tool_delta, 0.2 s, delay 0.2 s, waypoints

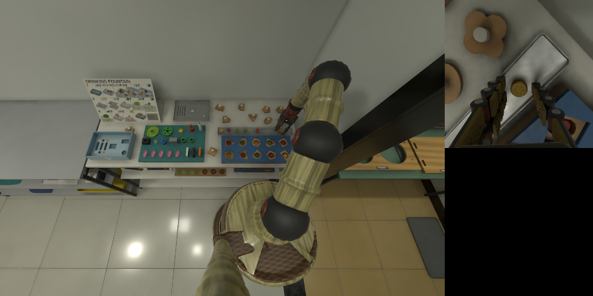R 399 1038 603, 0 100 0, 71 0 -71, 40. Base. Camera 1867, 0 91 41, 100 0 0

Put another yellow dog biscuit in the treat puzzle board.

R500499499500500500485 B500499500
